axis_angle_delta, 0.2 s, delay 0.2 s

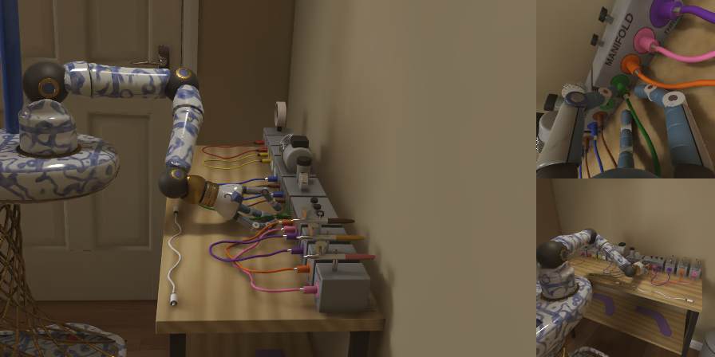R 629 -181 34, 95 1 -32, -32 1 -95, 38, tips 0 -21 147, 19 11 146, -31 20 150. Base. Camera 419 -1585 660, 13 93 -35, 99 -11 6

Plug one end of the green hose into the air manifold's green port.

position: 0.1 0.2 -0.3; gripper: 1.4; thumb: 0.0 0.5 0.0; index: -0.9 -0.5 0.0; middle: 2.0 -1.3 -0.4
base: 0.0 0.0 0.0
